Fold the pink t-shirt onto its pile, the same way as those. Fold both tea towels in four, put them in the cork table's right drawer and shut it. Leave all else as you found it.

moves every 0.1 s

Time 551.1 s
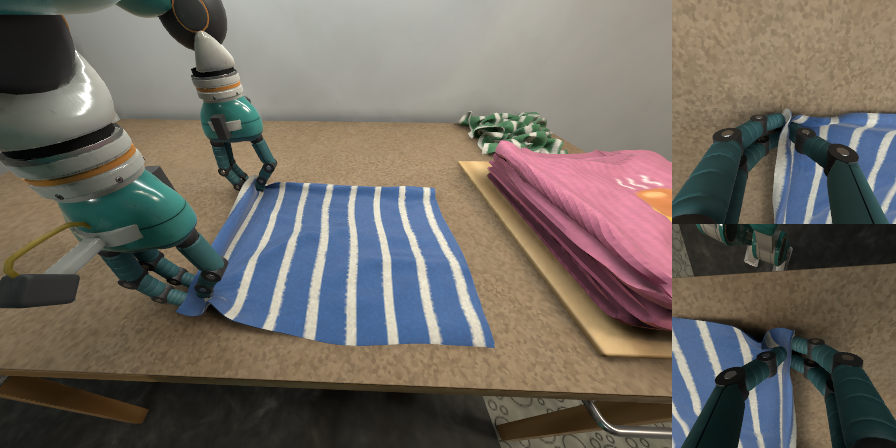C543 R461558284505600500400505504001t500495646i512514647m488511648e522469261 L462559338505600500600495496000t500509645i512493646m488494647e406457309 E526543

R502492500500500501500 L501492500500500502500
R502485501500501502500 L502484500500499503500
R503482501500501503500 L504480500500499503500
R504482499500500503500 L505481500500500503500
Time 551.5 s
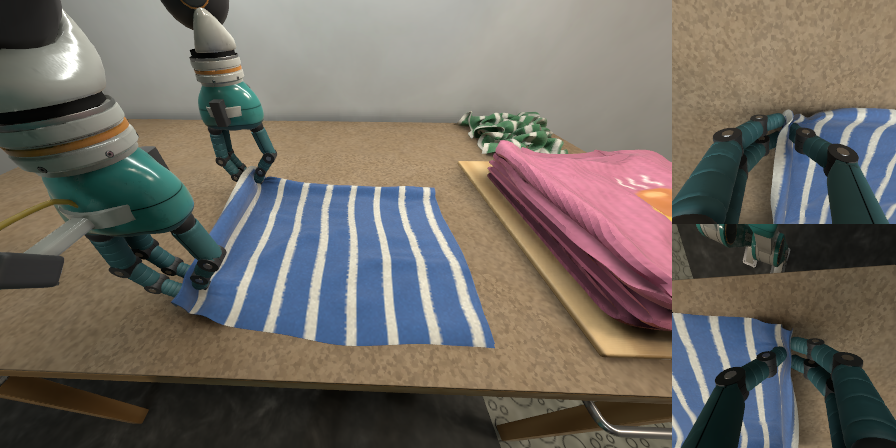C543 R462553284502600500400502505001t500495646i512514647m488511648e526465262 L463553338502600500600498496000t500509645i512493646m488494647e406455309 E526543

R506483499500500504500 L506482500501500504500
R507484500500500504500 L507483500501500504500
R509484499500500504500 L509484499501500504500
R511483498500500504500 L511484498501500505500
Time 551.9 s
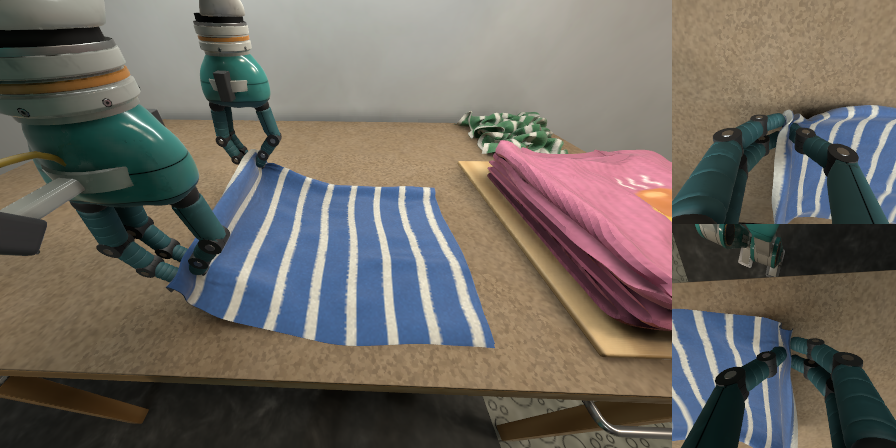C544 R464546284497600500400497504001t500495646i512514647m488512648e534460264 L465546338497600501600503496000t500509645i512493646m488494647e409451309 E526543

R513484499500500504500e523486502 L513484498502500505500
R514485499500500504500e524486501 L515485499502500504500
R515486498500500504500e525489500 L515486499501500504500
R515486498500500505500 L515486499501500504500
